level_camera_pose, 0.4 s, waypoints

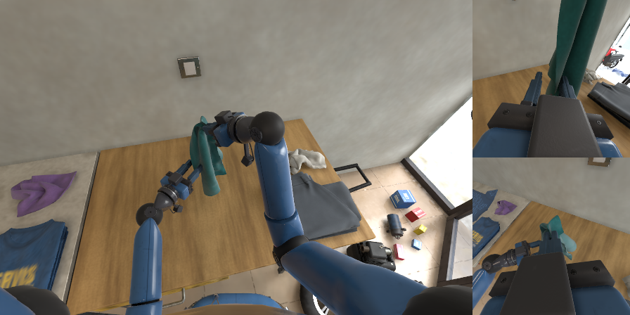R -80 436 450, -65 53 55, 64 0 77, 3. L -153 622 449, 47 10 88, 88 0 -47, 37. Base. Head 0 52. Camera 1652, 0 78 62, 100 0 0
R480609363435553555564500577003 L462656362547510588588500453037 B500500500 E500500

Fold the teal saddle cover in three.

R480609363435553555564500577005 E499500
